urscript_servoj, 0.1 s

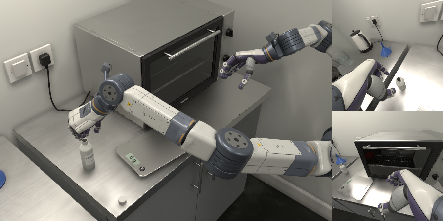R joints 106 6 -71 102 65 -78 111, 462 196 218, 1 63 -77, 100 2 3, 68, tips 15 5 125, 21 89 126, 4 89 125, -12 89 122, -28 90 109. L joints -44 117 52 48 88 -70 49, 586 696 186, 24 -15 -96, -47 -88 3, 26, tips 15 -18 124, 15 -76 125, 6 -44 74, -10 -40 66, -21 -39 59. Torso joints 533. Camera -187 1042 909, 60 -51 -62, -65 -76 0
servoj([1.8446, 0.1132, -1.2454, 1.7771, 1.1332, -1.3539, 1.9397]) # right
rq_move(74) # right
set_thumb([0.015, 0.005, 0.125]) # right
set_index([0.021, 0.089, 0.126]) # right
set_middle([0.004, 0.089, 0.125]) # right
set_ring([-0.012, 0.089, 0.122]) # right
set_little([-0.028, 0.090, 0.109]) # right
servoj([-0.7599, 2.0469, 0.9008, 0.8459, 1.5339, -1.2245, 0.8504]) # left
rq_move(185) # left
set_thumb([0.015, -0.018, 0.124]) # left
set_index([0.015, -0.076, 0.125]) # left
set_middle([0.006, -0.044, 0.074]) # left
set_ring([-0.010, -0.040, 0.066]) # left
set_little([-0.021, -0.039, 0.059]) # left
set_torso([0.533])

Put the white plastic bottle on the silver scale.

servoj([1.8443, 0.1130, -1.2453, 1.7763, 1.1335, -1.3533, 1.9389]) # right
rq_move(73) # right
set_middle([0.004, 0.088, 0.125]) # right
servoj([-0.8018, 2.0517, 0.8882, 0.8480, 1.5135, -1.1547, 0.9499]) # left
rq_move(186) # left
set_thumb([0.015, -0.019, 0.124]) # left
set_index([0.015, -0.075, 0.125]) # left
set_middle([0.006, -0.044, 0.075]) # left
set_ring([-0.010, -0.041, 0.066]) # left
set_little([-0.022, -0.040, 0.060]) # left
